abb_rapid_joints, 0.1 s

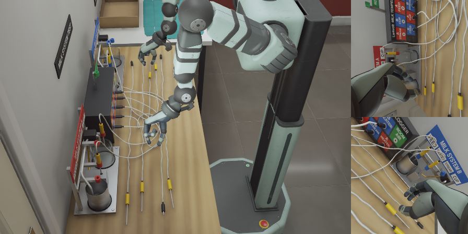R joints 119 33 7 119 5 37 -29, 458 -281 84, -1 -2 -100, 100 -4 -1, 21, tips 12 22 104, 20 56 105, 5 56 105, -8 34 55. L joints 128 10 9 131 27 43 -31, 443 273 146, 11 52 -84, -92 37 12, 12, tips 13 -22 104, 12 -57 105, 5 -36 62, -8 -34 55. Torso joints 833. Base. Camera 437 1113 1039, -6 -73 -68, -100 7 1
T_ROB_R: MoveAbsJ [118.6,32.7,6.6,118.9,5.1,37.0,-29.0], vmax, fine, tool0;
T_ROB_R: g_MoveTo 21.2;
T_ROB_R: Set_thumb [12.4,22.4,104.1];
T_ROB_R: Set_index [19.9,56.0,105.0];
T_ROB_R: Set_middle [5.0,56.3,104.6];
T_ROB_R: Set_ring [-8.1,33.7,55.3];
T_ROB_L: MoveAbsJ [127.5,10.3,9.0,130.5,26.8,42.8,-31.1], vmax, fine, tool0;
T_ROB_L: g_MoveTo 11.5;
T_ROB_L: Set_thumb [12.6,-22.3,104.4];
T_ROB_L: Set_index [12.3,-56.6,105.2];
T_ROB_L: Set_middle [5.5,-36.2,62.3];
T_ROB_L: Set_ring [-8.2,-34.0,55.3];
Set_torso [833.4];
Set_base [0.0,0.0,0.0];

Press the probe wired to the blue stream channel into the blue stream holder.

T_ROB_R: g_MoveTo 21.1;
T_ROB_R: Set_thumb [12.5,22.5,103.9];
T_ROB_R: Set_ring [-8.1,33.5,54.5];
T_ROB_L: MoveAbsJ [127.3,20.8,1.3,129.2,17.2,46.0,-38.7], vmax, fine, tool0;
T_ROB_L: g_MoveTo 11.2;
T_ROB_L: Set_thumb [12.4,-22.1,104.5];
T_ROB_L: Set_index [12.3,-56.3,105.2];
T_ROB_L: Set_middle [5.4,-36.3,62.5];
T_ROB_L: Set_ring [-8.2,-34.0,55.4];
Set_base [0.1,0.0,0.0];
